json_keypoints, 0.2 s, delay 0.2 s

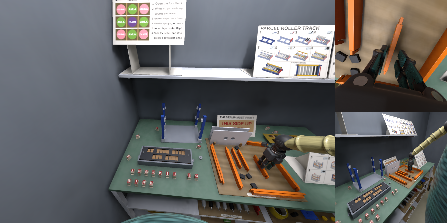R 610 -610 68, 0 0 -100, 2 -100 0, 30. Base. Camera 137 4 806, 81 8 -58, 10 -100 0
{"arm": {"points": [609.8, -610.0, 187.8, 609.4, -585.4, 67.7, 610.4, -635.1, 67.8]}, "base": [0.0, 0.0, 0.000]}

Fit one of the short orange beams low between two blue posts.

{"arm": {"points": [610.5, -607.7, 159.1, 610.1, -583.1, 39.0, 611.1, -632.7, 39.1]}, "base": [-0.1, 0.0, 0.000]}
